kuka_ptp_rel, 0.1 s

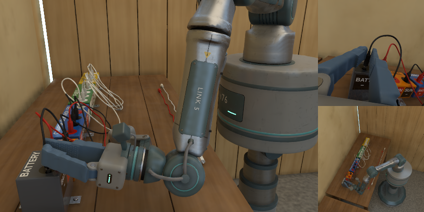R joints -38 77 83 -122 89 -17, 711 262 914, 92 -36 17, -37 -93 -1, 11. Torso joints 229. Base. Camera 670 762 1160, -31 -89 -34, -95 33 0

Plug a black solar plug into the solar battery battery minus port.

PTP_REL {A1 -0.04, A2 0.32, A3 -0.11, A4 0.08, A5 -0.13, A6 0.29}
GRIP(0.0)
